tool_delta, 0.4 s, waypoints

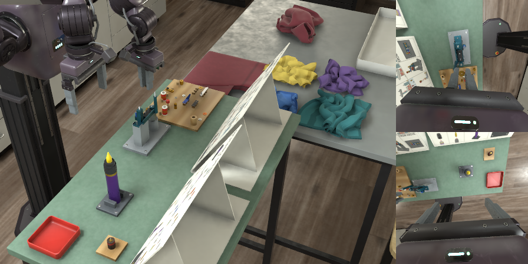R -270 720 1018, 0 100 0, -44 0 -90, 110. L -153 850 1267, 0 100 1, -79 -1 61, 15. Base. Camera 1047, 0 63 77, 100 0 0

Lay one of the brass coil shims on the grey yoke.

R500499500500500500500 L512495552500501506495 B500500500
